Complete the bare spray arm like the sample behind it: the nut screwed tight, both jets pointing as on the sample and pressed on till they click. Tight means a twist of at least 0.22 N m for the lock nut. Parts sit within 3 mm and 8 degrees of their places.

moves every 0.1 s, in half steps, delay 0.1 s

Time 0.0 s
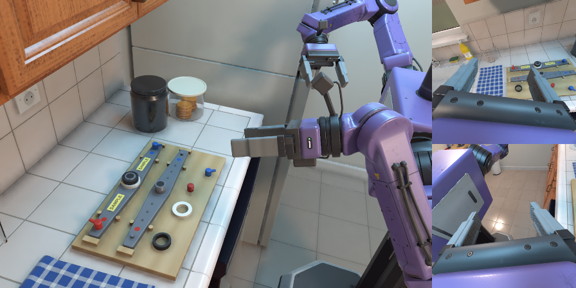C536 R586607473511544411401500487094e650576568 L514587372407530521531537587094e604635323

hold
B500500495
B499500482
L500500503 B497500462
B495500445
R504500505 L502498506 B494500433
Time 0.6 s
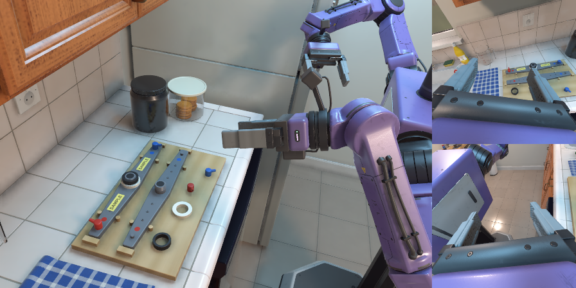C536 R589607478504544410400500496094e661576567 L509587384409530529539537584094e594635328

L502498506 B494500429
B495500431
B495500439
B496500453
L499500496 B497500471
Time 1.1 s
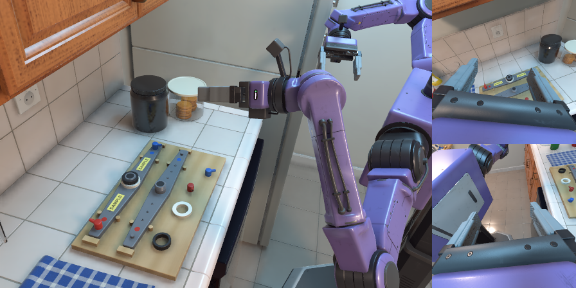C536 R600607491485544412401500516094e686576563 L502587415417530547555538574094e575635340

hold
R498500497 L500500493
hold
hold
hold
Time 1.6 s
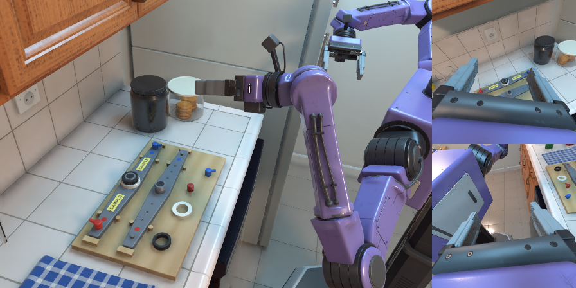C536 R602607492482544412402500520094e693576561 L501587419418530549558537573094e571635344

hold
hold
hold
hold
L493518498501498494500
L485538494502496486500
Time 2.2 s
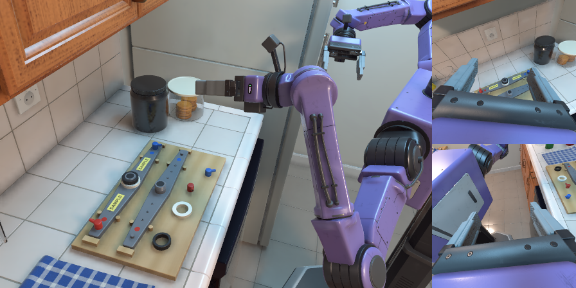C536 R602607492482544412402500520094e693576561 L502587419418530549558537573094e571635344

L477576490502488469500
L469608485504482455500
L466632485504474442500
L468644484504470435500
L473648488501464432500
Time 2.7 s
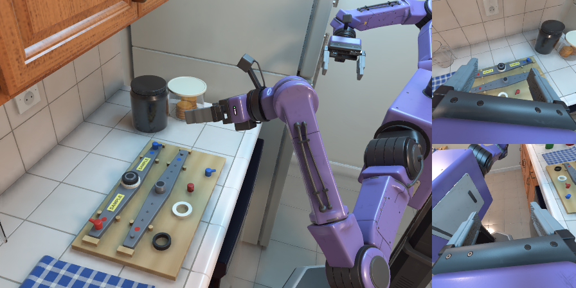C536 R602607492482544412402500520094e693576561 L496605417424549542557521579094e573636344

L476648488500458433491
L478648491497454435500
L480648490493450438483
L483650490491450442500
L486648491489450446495
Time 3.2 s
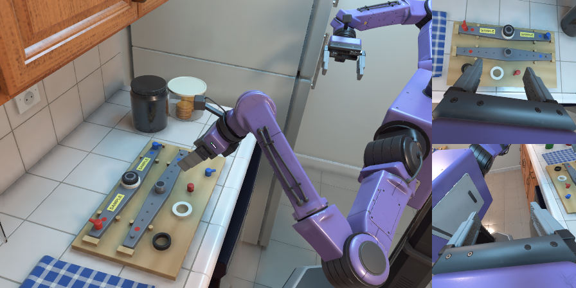C536 R602607492482544412402500520094e693576561 L492634415444580522536499593077e569630344

L487640492489454456500
L491622494489462466500
L494594495492474479500
L498564497
L499534498
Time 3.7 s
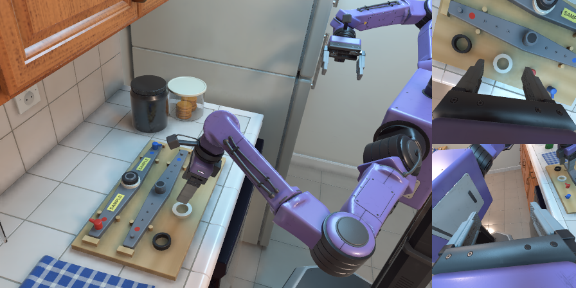C536 R602607492482544412402500520094e693576561 L489660413464593503508500600072e563622348

hold
L500504500500500500500
hold
hold
L497512502
L492528503
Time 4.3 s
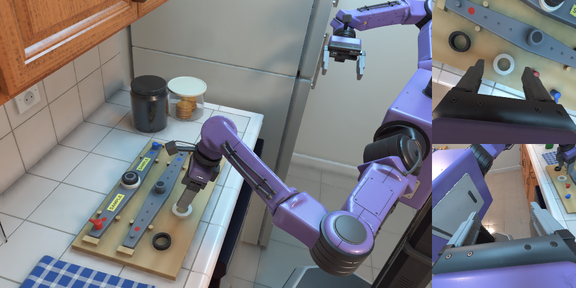C536 R602607492482544412402500520094e693576561 L489663413465594503507500600072e562622348

L489546506
L486558505
L489562506500502500500
L492558503
L497544502
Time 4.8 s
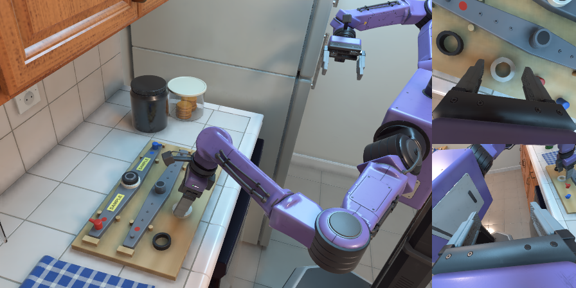C536 R602607492482544412402500520094e693576561 L487674414465594503508500600072e561621349

L500530500
L500516500
hold
L500504500
hold
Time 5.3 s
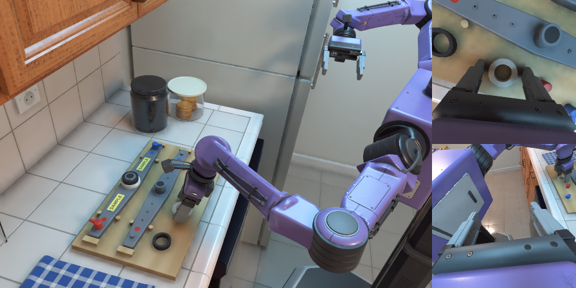C536 R602607492482544412402500520094e693576561 L486678414465594503508500600072e561621349

L500500500500500500476
hold
hold
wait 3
L500486500
L497466502
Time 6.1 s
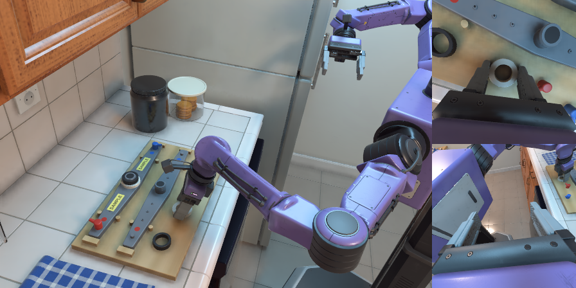C536 R602607492482544412402500520094e693576561 L486678414465594503508500600052e561621349

L484436515500504500500
L469414528500508500500
L445410551500512500500
L430424567499512498500
L425456571500512500500
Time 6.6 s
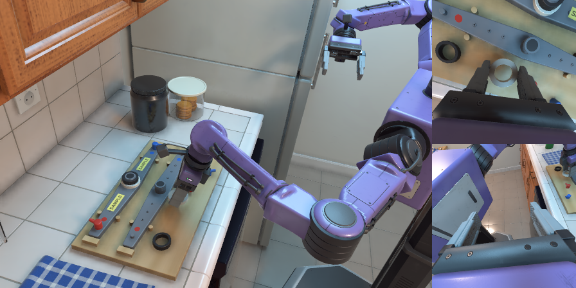C536 R602607492482544412402500520094e693576561 L483666418465594504511500599052e557616352

L433488565500510500500
L453512545
L472520526
L487518510
hold
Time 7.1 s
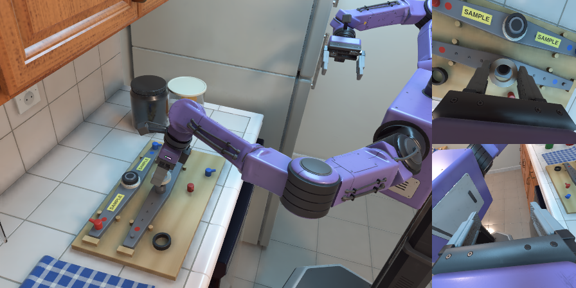C536 R602607492482544412402500520094e693576561 L470663429466594506517500598052e547605366

hold
hold
hold
L502512499
L503524500
L503536500
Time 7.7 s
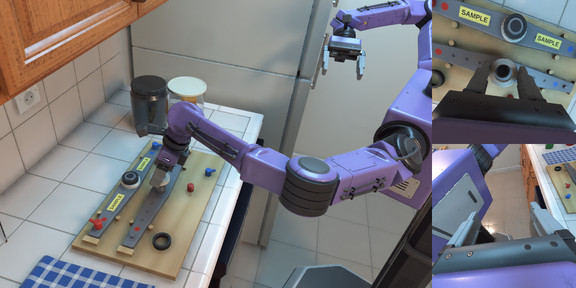C536 R602607492482544412402500520094e693576561 L470664429466594506517500598052e547606366

L501540502
L500542500
L500540500
L500528500
L502516499
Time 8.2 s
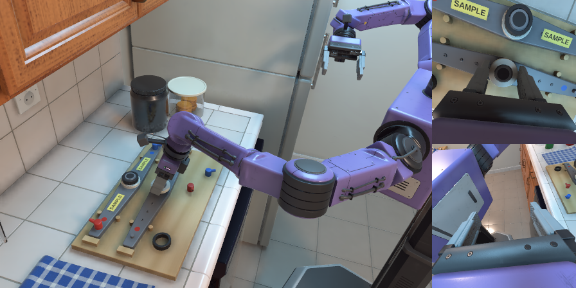C536 R602607492482544412402500520094e693576561 L470672429466594506517500598052e546607367

hold
hold
hold
hold
L500500500500500500516
hold
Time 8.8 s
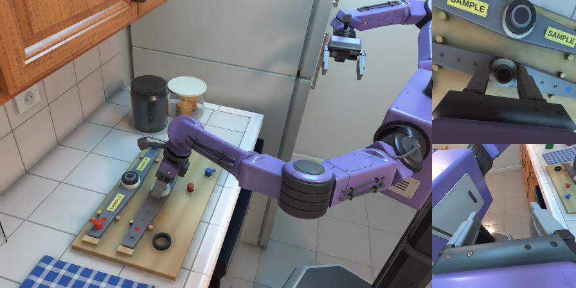C536 R602607492482544412402500520094e693576561 L470674429466594506517500598052e546608367

hold
hold
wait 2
L500482497
L504464489501496502500
L511442464507476500500
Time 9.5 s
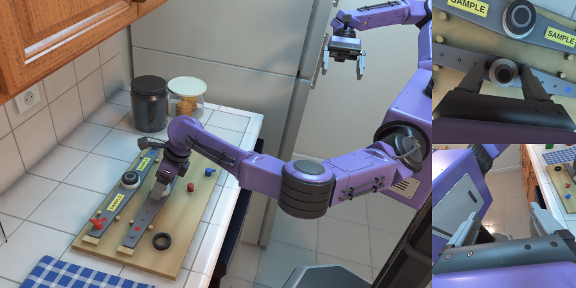C536 R602607492482544412402500520094e693576561 L470673429466594506517500598068e546608366

L521432437513450498497
L527436415522424496500
L530450403526408495500
L530470400528398497500
L530482400529396499497
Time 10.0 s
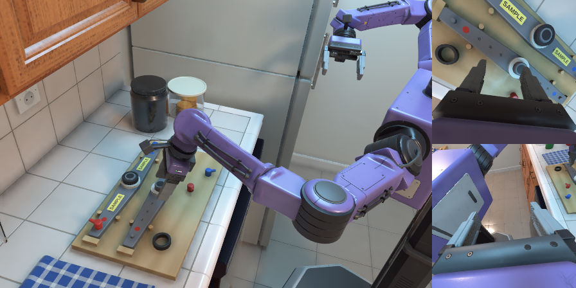C536 R602607492483544412402500520094e693576561 L474661416465594503477488597065e553611357

L530492400529396499500
L532500399528396501500
L530510400526404501500
L531520407523414500500e553556468
L522526429516438501500e544538475
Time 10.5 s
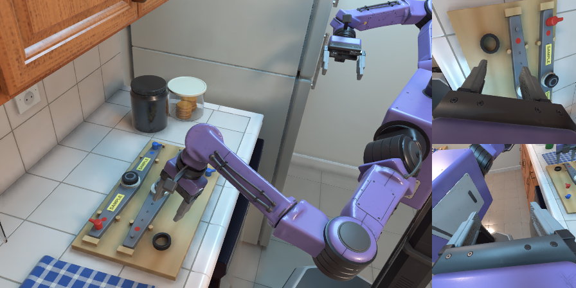C536 R602607492482544412402500520094e693576561 L481660394465594497419471551062e566627346

L514526452510462500500
L508518477
L503510490
L500504497500498500500
hold
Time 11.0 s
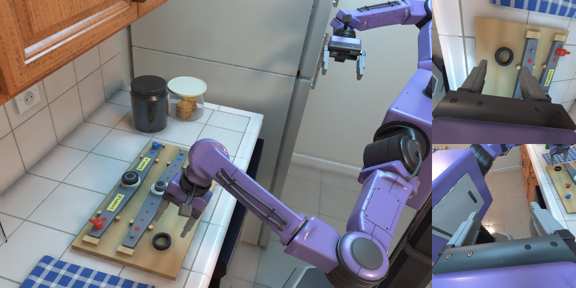C536 R602607492482544412402500520094e693576561 L483664388465594496412469536062e570630344

L500500500
hold
L497506500501500494500
L489518498502500483500
L479534496505500469500
L472546496507500455500
L472554496506500451500
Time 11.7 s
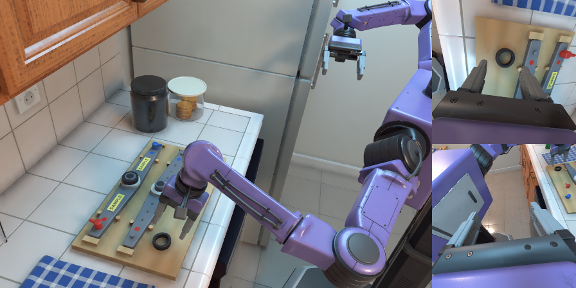C536 R602607492482544412402500520094e693576561 L482666388472596496410475535062e567627345

L478556497505500456500
L488548497503500468500
L494538499
L499524498
hold
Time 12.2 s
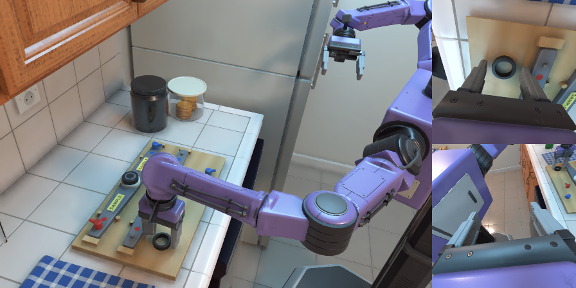C536 R602607492482544412402500520094e693576561 L478677387499600500406500535062e555615354

L499506498500498500477
L500502500
hold
hold
hold
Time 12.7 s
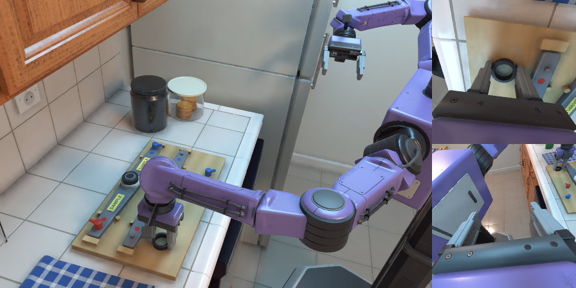C536 R602607492482544412402500520094e693576561 L478679387500600500406500534044e554615355

hold
L499484506
L499466516500496500500
L493442545500472500500
L490430577500440500500
L485430604500408500500
L484442616500390500500
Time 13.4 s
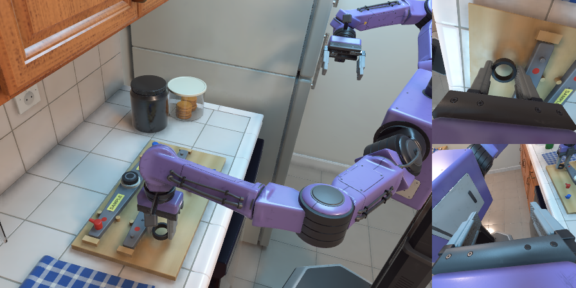C536 R602607492482544412402500520094e693576561 L476670394500600500401500517044e551610359

L484456622500380500500
L483468625500378500500
L485482624501384502500
L486494618501400502500
L489506593501432502500
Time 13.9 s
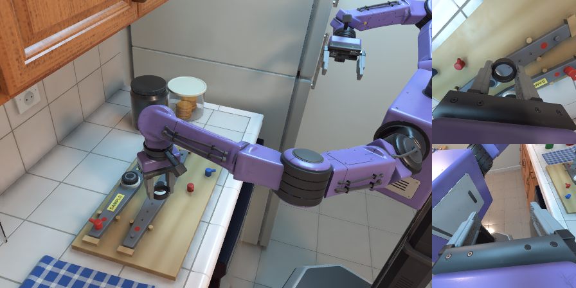C536 R602607492482544412402500520094e693576561 L473662419500600499420500441044e543603375

L492514563
L495516531
hold
L498506501
hold
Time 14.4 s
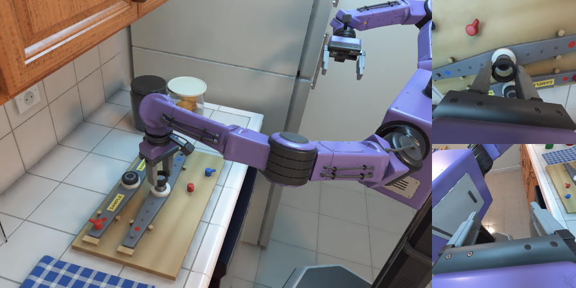C536 R602607492482544412402500520094e693576561 L472665429500600500435500424044e540603381

hold
hold
hold
hold
L502510499
L503522500
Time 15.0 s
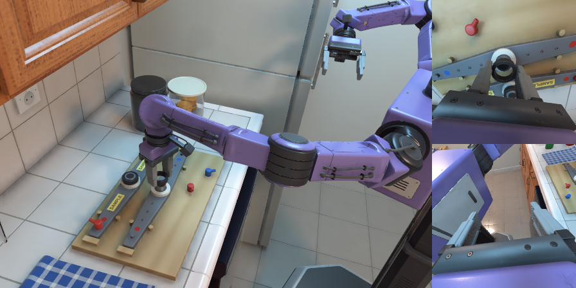C536 R602607492482544412402500520094e693576561 L472665429500600500435500424044e540603381

L503528500500498500500
L500526500
L500522500
L500520500
L500514500
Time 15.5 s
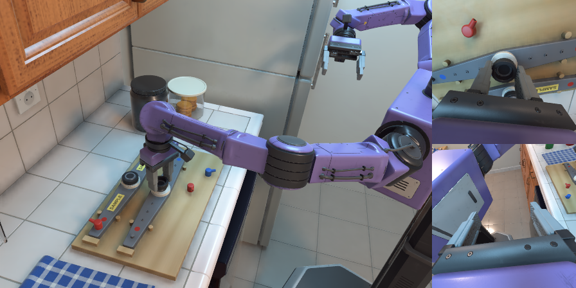C536 R602607492482544412402500520094e693576561 L472670429500600500435500424044e540605381

hold
hold
hold
L502504499500544500500
L502504499500588500500
L502504499500626500500
